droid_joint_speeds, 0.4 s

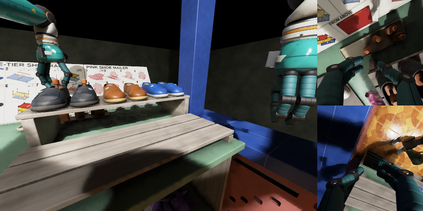R joints 133 89 -110 123 -79 71 87, 433 -274 118, 2 0 -100, -86 51 -2, 29, tips 0 -23 145, 12 23 147, -12 23 147. L joints 111 62 -75 41 -86 95 -85, 657 410 164, 0 0 -100, 1 -100 0, 31, tips 0 24 145, 12 -23 146, -12 -24 147. Torso joints 390. Base. Head 0 15. Camera 190 0 203, 97 0 -26, 0 -100 0

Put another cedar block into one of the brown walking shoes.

[0.00, 0.00, 0.00, 0.00, 0.00, 0.00, 0.00, 0.76, 0.000, 0.000, 0.000, 0.000, 0.000, 0.000, 0.000, 0.000, 0.000, -0.15, -0.05, 0.00, -0.08, 0.01, -0.14, -0.10, 0.76, 0.000, 0.000, 0.000, 0.000, 0.000, 0.000, 0.000, 0.000, 0.000, 0.000, 0.000, 0.000, 0.000, 0.00, 0.00]
